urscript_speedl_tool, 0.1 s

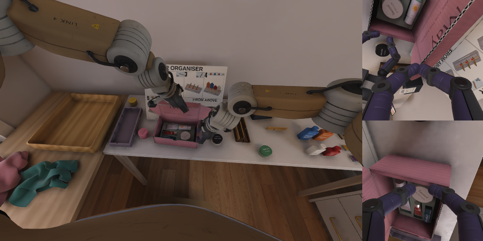R 81 528 329, -23 93 30, -13 27 -95, 17, tips 0 -18 146, 0 15 146. L 13 381 375, 36 85 39, -40 -24 89, 0, tips 0 1 144, 0 -10 148. Base. Head 6 52. Camera 613, 0 79 61, 100 0 0

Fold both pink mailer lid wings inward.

speedl(in_tool([0.005, -0.023, -0.043, 0.00, 0.00, 0.00]), a=5) # right
rq_move(193) # right
set_thumb([0.000, 0.000, 0.000]) # right
set_index([0.000, 0.011, 0.001]) # right
speedl(in_tool([0.016, 0.023, -0.029, 0.00, 0.00, 0.00]), a=5) # left
rq_move(254) # left
set_thumb([0.000, 0.030, 0.013]) # left
set_index([0.000, -0.037, 0.019]) # left
set_base([0.000, 0.000, 0.00])
set_head([0.00, 0.00])
